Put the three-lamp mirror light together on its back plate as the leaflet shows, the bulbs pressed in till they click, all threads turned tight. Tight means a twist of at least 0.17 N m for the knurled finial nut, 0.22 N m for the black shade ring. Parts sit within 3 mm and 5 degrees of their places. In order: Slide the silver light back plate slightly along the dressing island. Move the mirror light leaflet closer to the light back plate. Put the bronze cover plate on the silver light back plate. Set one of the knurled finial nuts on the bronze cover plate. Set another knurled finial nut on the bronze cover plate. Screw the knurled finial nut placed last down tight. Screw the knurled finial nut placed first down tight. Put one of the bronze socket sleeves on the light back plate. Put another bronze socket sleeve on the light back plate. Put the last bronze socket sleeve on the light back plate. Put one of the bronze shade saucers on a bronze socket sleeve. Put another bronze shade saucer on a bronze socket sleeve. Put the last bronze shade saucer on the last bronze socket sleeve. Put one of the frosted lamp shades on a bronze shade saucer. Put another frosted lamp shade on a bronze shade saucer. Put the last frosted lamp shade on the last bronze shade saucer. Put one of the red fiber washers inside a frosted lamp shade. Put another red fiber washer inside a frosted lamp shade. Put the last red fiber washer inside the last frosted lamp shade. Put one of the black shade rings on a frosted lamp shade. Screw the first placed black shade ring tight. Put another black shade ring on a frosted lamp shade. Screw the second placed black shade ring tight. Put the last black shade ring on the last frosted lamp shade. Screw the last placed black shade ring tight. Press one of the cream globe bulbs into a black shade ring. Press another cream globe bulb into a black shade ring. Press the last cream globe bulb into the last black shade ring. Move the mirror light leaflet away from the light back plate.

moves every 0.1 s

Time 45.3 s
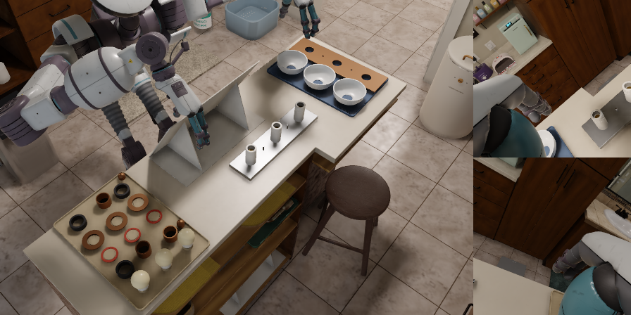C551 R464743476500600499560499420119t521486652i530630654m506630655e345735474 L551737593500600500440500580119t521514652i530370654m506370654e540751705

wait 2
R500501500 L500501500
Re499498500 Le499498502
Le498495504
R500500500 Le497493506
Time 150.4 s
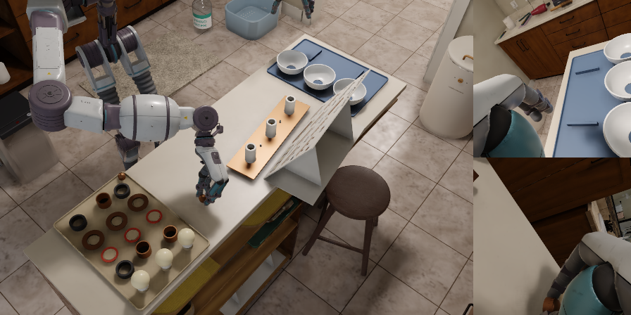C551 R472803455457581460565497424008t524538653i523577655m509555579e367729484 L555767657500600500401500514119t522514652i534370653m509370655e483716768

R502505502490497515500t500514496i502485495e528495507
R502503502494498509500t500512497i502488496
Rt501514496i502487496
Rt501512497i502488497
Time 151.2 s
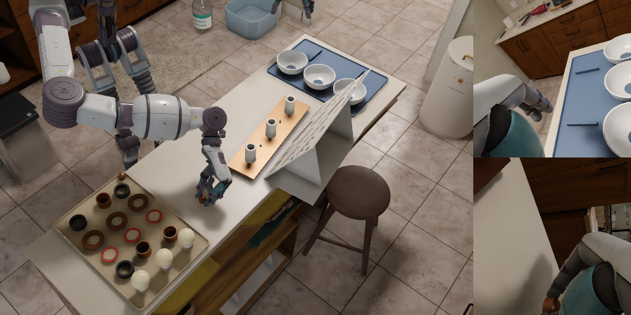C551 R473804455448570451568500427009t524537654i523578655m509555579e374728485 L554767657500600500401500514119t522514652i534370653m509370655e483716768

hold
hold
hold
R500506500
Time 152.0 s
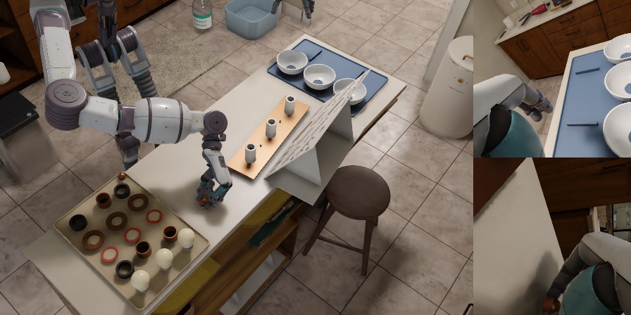C551 R473809455447570451568500427008t523537653i523577655m509555579e375731486 L555767657500600500401500514119t522514652i534370653m509370655e483716768

hold
R499504500500500500500t501509498i501493498
Rt502510498i501491498
Rt502511497i502489497m500500499
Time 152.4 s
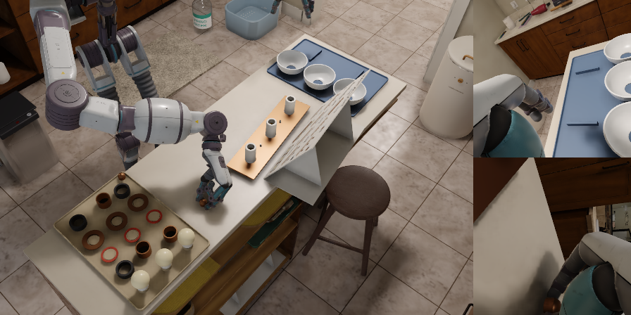C551 R473809455448570451568499427008t523538653i523577655m509555579e375732486 L554767657500600500401500514119t522514652i534370653m509370655e483716768

Rt502512497i502488497
Rt502514496i502486496
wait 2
R500502500
R500500500t502510498i502489497
Rt501503499i501496499
Rt500499500i500501500
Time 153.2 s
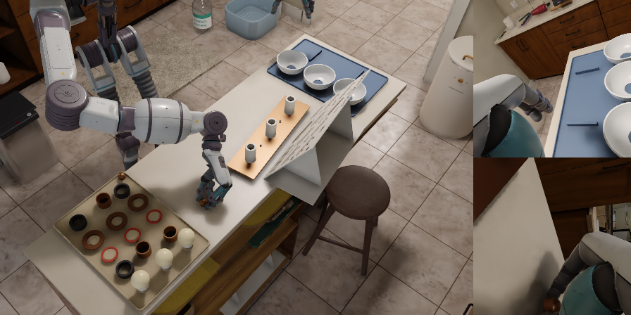C551 R473809455448570451568499427008t523538653i523577655m509555579e375732486 L555767657500600500401500514119t522514652i534370653m509370655e483716768

hold
Rt499500500i500501500
Rt500499500i500501500
Rt500497500i500503500
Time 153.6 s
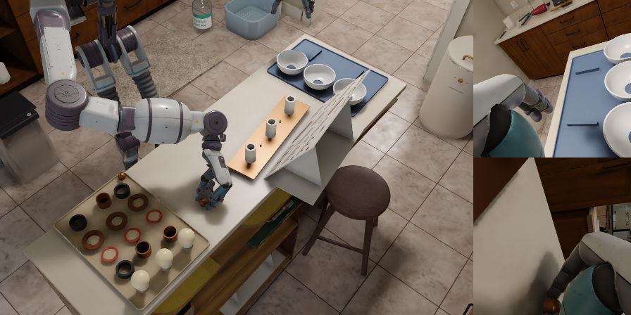C551 R473809455448570451568500427011t523536653i523579655m509555579e375732486 L555767657500600500401500514119t522514652i534370653m509370655e483716768

Rt500495500i499507500m500499504
Rt499496500i499507500m500498508
Rt499499500m499499510
R500499500t499500500i500501500m499500508
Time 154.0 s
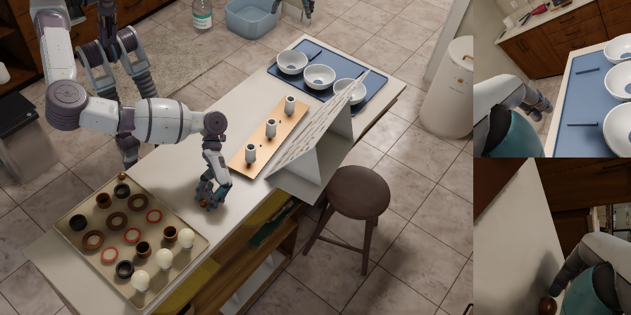C551 R473809455448570451568500427018t522531653i522586655m509553586e375732486 L555767657500600500401500514119t522514652i534370653m509370655e483716768

R504494504i500499500m500500503
R509487509i500498500m500500503e510492501
R513480512
R513476512m500501503
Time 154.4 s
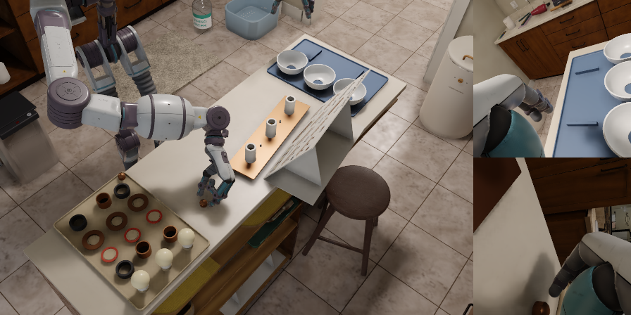C551 R475806457448570451568500427017t521531653i523585655m509553591e378729486 L554767657500600500401500514119t522514652i534370653m509370655e483716768

R511476509
R507481507
R503490503
hold
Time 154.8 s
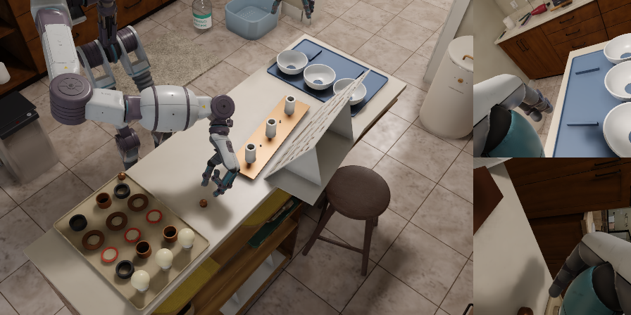C551 R479797461448570451568500427017t521531653i523585655m509554593e380726487 L555767657500600500401500514119t522514652i534370653m509370655e483716768

hold
hold
hold
hold
hold
hold
hold
hold
R500500501
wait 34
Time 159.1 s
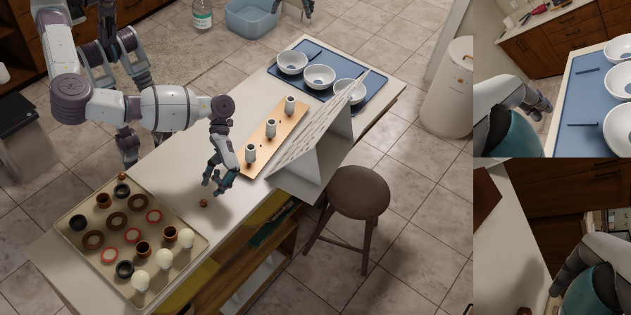C551 R479797461448570451568500427017t521531653i523585655m509554593e380726487 L555767657500600500401500514119t522514652i534370653m509370655e483716768

R497498497505500495500e486497495
R494496494510500489500
R491494491513501486500
R490496492513501486500
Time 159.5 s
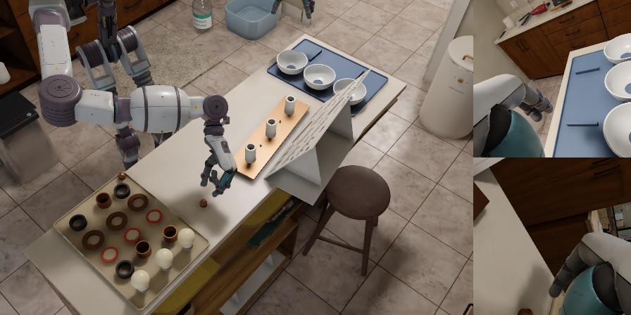C551 R478796460456580460568500426017t521531653i523585655m509554593e371726484 L555767657500600500401500514119t522514652i534370653m509370655e483716768

R491495492513500486500
R492496493513500486500e463503493
R492496493513500486500e463503495
R492496493513500486500e464504496
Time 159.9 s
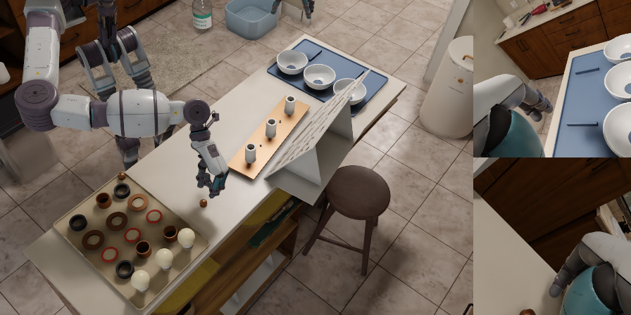C551 R475795457471592473567500426017t521531653i523584655m509554593e357728482 L555767657500600500401500514119t522514652i534370653m509370655e483716768

R491496492513500486500
R491497492514500486500
R491496491514500486500
R492497492512501487500
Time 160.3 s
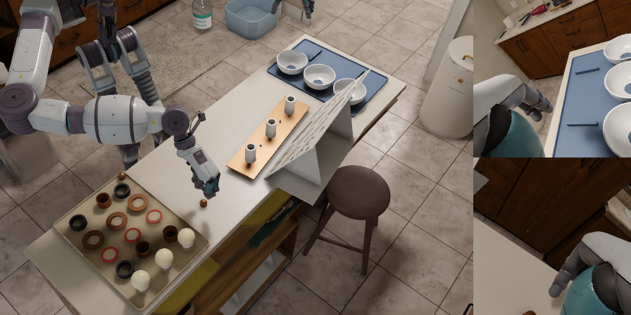C551 R473793455489599491568500426017t521531653i523584655m509554593e343730481 L554767657500600500401500514119t522514652i534370653m509370655e483716768

R494499495508501491500
hold
hold
hold
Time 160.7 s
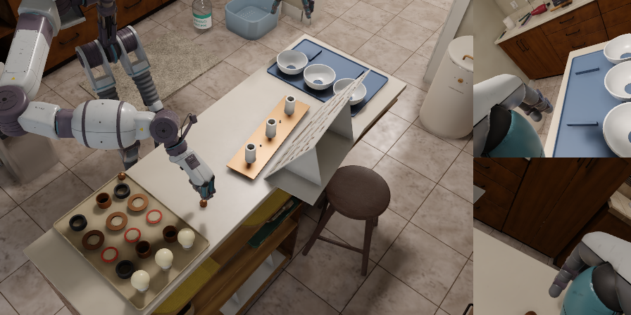C551 R471793454500600500567500426017t521531653i523584655m509554593e337732481 L554767657500600500401500514119t522514652i534370653m509370655e483716768

hold
hold
hold
hold
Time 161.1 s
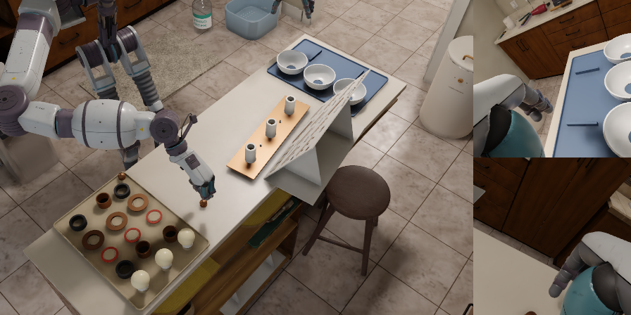C551 R471793454500600500567500426017t521531653i523584655m509554593e337732481 L554767657500600500401500514119t522514652i534370653m509370655e483716768

hold
hold
hold
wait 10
R501512501
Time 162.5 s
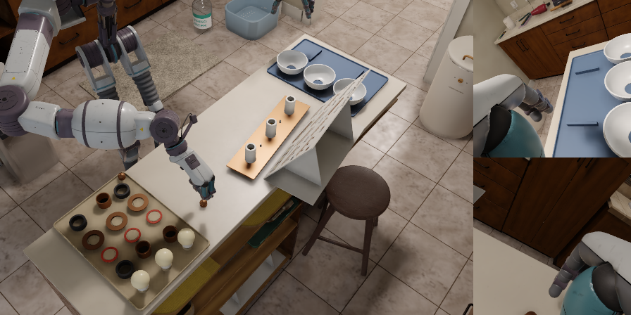C551 R471793454500600500567500426017t521531653i523584655m509554593e337732481 L555767657500600500401500514119t522514652i534370653m509370655e483716768

R502524501e503508502
R502531502e503511502
R502528500e503511502
R501527501e502513502
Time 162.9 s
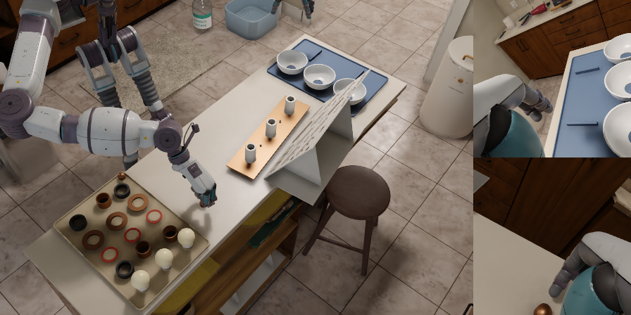C551 R472805454499600500567501426017t521531653i523584655m509554593e339736482 L555767657500600500401500514119t522514652i534370653m509370655e483716768

R501520501e501509502
R500512501
hold
hold
hold
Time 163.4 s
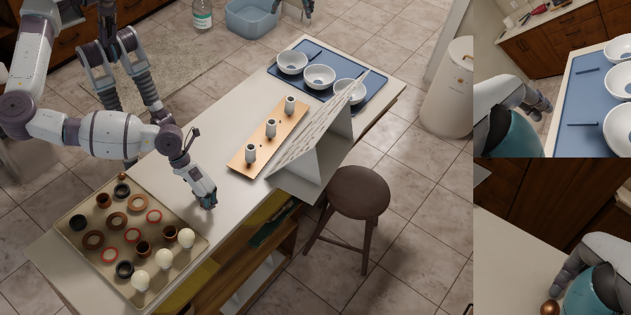C551 R472809455500600500567500426017t521531653i523584655m509554593e339739483 L555767657500600500401500514119t522514652i534370653m509370655e483716768

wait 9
R500500500
R500499500t500502500i500498500
Rt500505500i501495500
Rt500505500i501495500
Rt500505500i501495500
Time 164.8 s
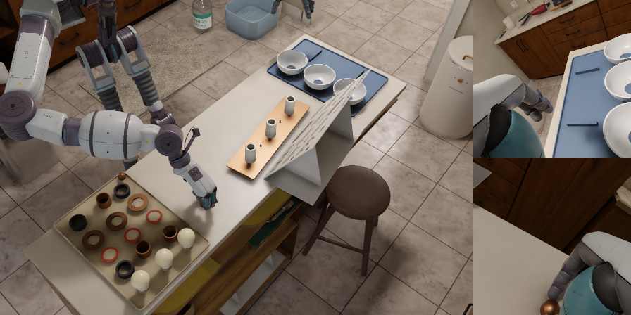C551 R472809455500600500567500426011t522536653i523580655m509554593e339739483 L555767657500600500401500514119t522514652i534370653m509370655e483716768

Rt500504500i500495500
Rt500501500i500499500
Rt500504499i500496499m500500499
Rt500507498i501493498m500499496
Rt500509497i501491497
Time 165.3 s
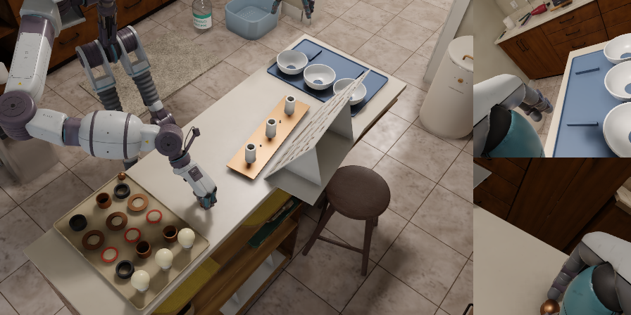C551 R472808455500600500567500426009t522537653i523578655m509554592e339739483 L555767657500600500401500514119t522514652i534370653m509370655e483716768

Rm500500496
Rt501510498i501490498m500500496
Rm500500496
Rm500500496
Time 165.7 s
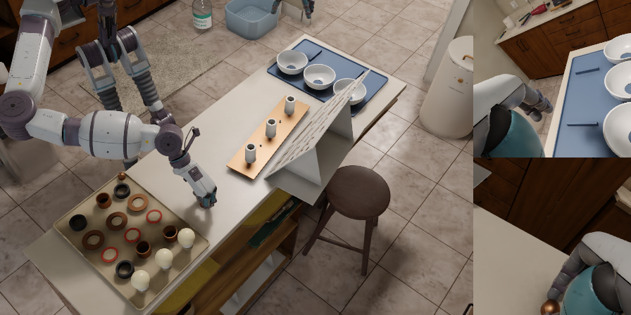C551 R472808455500600500567500426007t521538653i523578655m509554586e339739483 L555767657500600500401500514119t522514652i534370653m509370655e483716768

hold
Rm500500496
hold
Rm500500497
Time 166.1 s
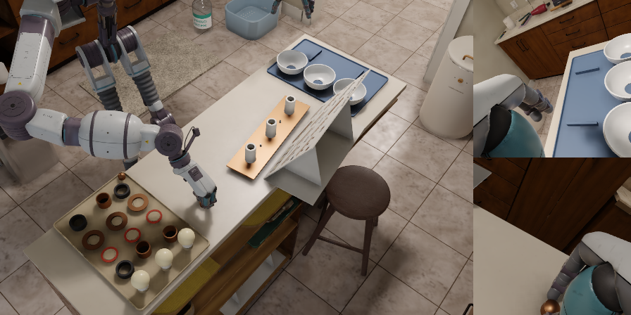C551 R472808455500600500567500426007t521538653i523577655m509554582e339739483 L555767657500600500401500514119t522514652i534370653m509370655e483716768

Rm500501498
hold
hold
Rt502510498m500501499
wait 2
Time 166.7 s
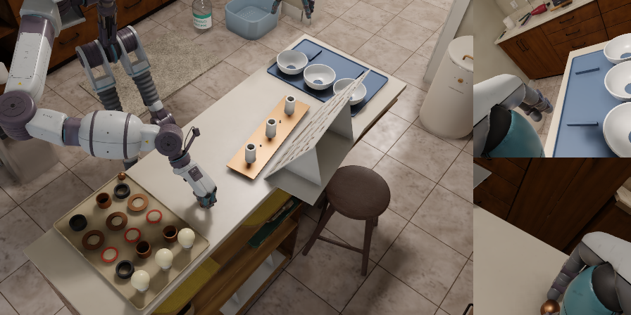C551 R472808455500600500567500426008t521538653i523577655m509556579e339739483 L555767657500600500401500514119t522514652i534370653m509370655e483716768

hold
hold
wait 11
R502489503
R507478509500498500500
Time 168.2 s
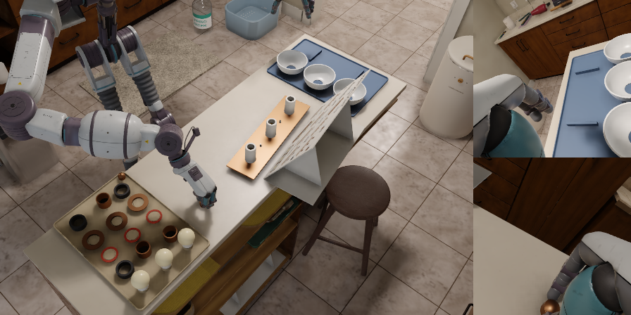C551 R472807455500600500567500426008t521538653i523578655m509556579e339738483 L555767657500600500401500514119t522514652i534370653m509370655e483716768

R518472521500493500500
R527475534500488500500e518490498
R533477540500486500500e524489499
R535478542500486500500e527490500
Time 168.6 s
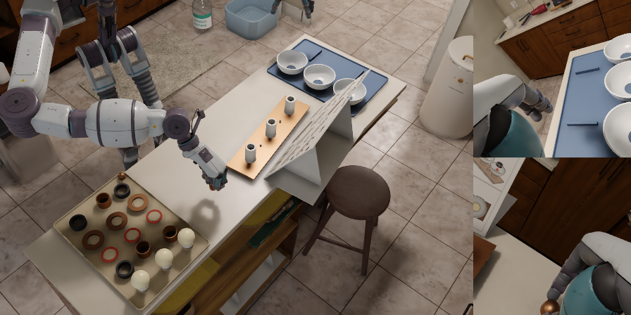C551 R482797467500600499577500436008t521538653i523578655m509556579e346734482 L554767657500600500401500514119t522514652i534370653m509370655e483716768

R535480542501486500500e528492501
R534480542501485500500e529493501
R534480541500485500500e530493502
R534480542500486500500e532492504
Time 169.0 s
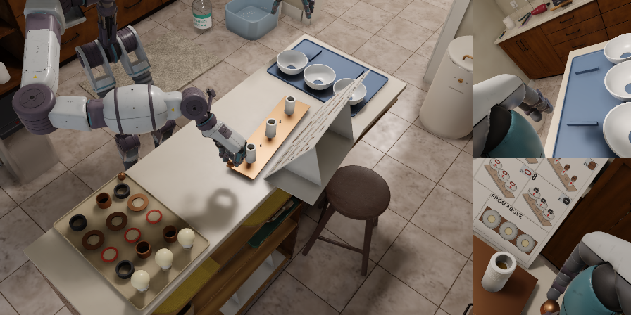C551 R496789484499600499588500453008t521538653i523578655m509556579e358731482 L555767657500600500401500514119t522514652i534370653m509370655e483716768

R535481542501485499500e533492505
R535484542501483499500e533494507
R532491540500482500500e532498508
R530496537500483500500e530500509
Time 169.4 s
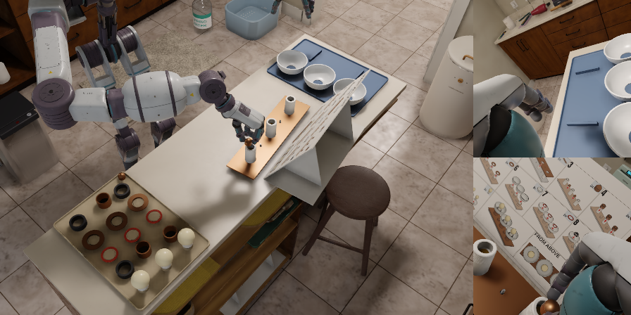C551 R511782501500600499597500475008t521538654i523578655m509556579e372728485 L555767657500600500401500514119t522514652i534370653m509370655e483716768

R526511533501489500500e528507509
R522522528501495499500e524512510
R514527518
R507523508
